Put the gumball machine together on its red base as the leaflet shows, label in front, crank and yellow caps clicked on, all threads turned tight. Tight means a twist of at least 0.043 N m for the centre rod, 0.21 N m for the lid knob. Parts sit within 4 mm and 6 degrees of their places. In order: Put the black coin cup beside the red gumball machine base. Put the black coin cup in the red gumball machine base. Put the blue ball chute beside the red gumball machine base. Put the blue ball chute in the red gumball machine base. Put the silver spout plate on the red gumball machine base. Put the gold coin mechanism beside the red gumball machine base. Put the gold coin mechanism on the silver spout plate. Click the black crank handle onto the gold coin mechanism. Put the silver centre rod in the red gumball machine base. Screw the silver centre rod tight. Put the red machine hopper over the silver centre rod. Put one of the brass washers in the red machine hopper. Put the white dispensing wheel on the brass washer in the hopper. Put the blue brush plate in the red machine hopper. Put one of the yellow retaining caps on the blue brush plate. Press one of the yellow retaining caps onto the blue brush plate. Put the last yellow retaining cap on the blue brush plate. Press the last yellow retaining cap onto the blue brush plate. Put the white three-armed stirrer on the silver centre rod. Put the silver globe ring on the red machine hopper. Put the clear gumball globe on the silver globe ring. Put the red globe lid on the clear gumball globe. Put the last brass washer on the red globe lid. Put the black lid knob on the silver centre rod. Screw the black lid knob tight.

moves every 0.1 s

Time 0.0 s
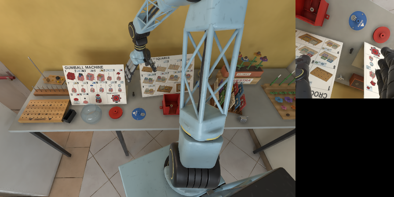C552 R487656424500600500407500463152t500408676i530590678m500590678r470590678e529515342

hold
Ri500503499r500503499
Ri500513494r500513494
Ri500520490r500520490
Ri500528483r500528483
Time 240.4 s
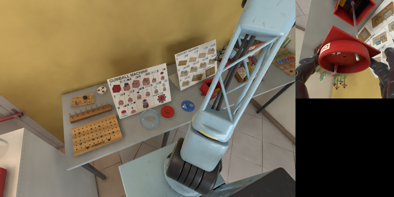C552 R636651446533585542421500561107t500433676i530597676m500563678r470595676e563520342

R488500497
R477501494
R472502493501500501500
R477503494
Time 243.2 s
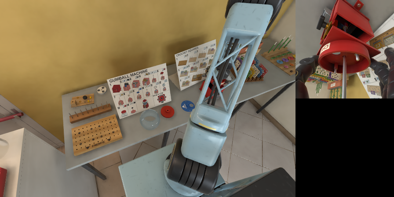C552 R626688443532585542421499561107t500433676i530597676m500563678r470595676e564534361

R499527499
R500522499
R500515500
R500509500
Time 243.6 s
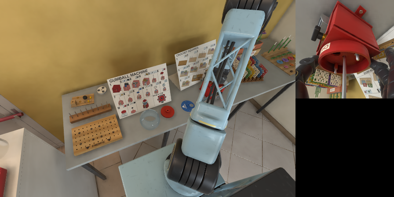C552 R626698443532585542421499561107t500433676i530597676m500563678r470595676e566540366

R499504499
hold
hold
R500500500t500506500m500490500
R500499500t500499500m500500501
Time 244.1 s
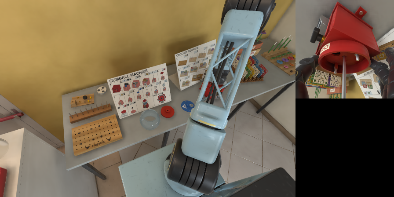C552 R626699443532585542421499561107t500433676i530597676m500563678r470595676e567540367

R500495500m500501500
R500490500
R500482500t500499501m500500499
R499477498t500498501i500502499m500501500r500502499
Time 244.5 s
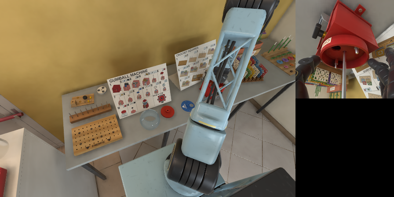C552 R626694443532585543421499561111t500431677i530597676m500565678r470595676e566538365

R495473492t500497500i500503498m500503500r500504498
R490472486t500494500i500515491m500506501r500516492
R486474482t500494499i500519488m500507500r500520489
R486479481r500516490
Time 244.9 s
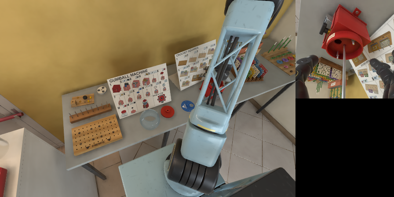C552 R622683437532585543421499561122t500426676i530613666m500571678r470612667e561529357

R491488487i500513490r500514490
Ri500509493r500510492
Rt500501500i500507494r500507494
Rr500503497
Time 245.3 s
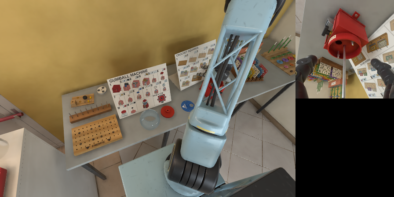C552 R620681435532585542421499561125t500424676i530624658m500573678r470623658e559526353

Rr500502498
Rt500498500i500503497m500503500
Rt500491501m500509501
Rt500489501m500514500
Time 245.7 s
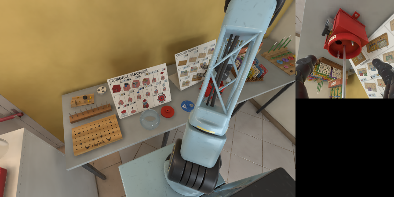C552 R620681435532585542421499561136t500420677i530622660m500579679r470624657e559526354

Rt500486500m500514500
hold
Rt500494499i500504496
hold
